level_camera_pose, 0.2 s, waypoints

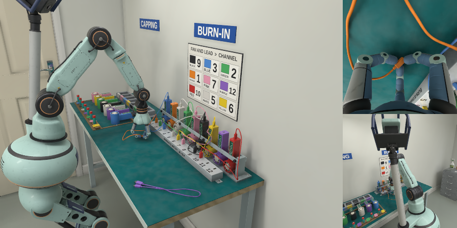R -162 676 1365, -1 100 -3, 98 2 18, 14, tips 0 -15 132, 15 9 131, -11 7 132. Base. Camera 683, 0 37 93, 100 1 0
R460669591499600497598502518014t500500500i500500500m500500500 B500500500

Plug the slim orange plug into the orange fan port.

R460665591499600497598502518000t500502499i498498499m502497498
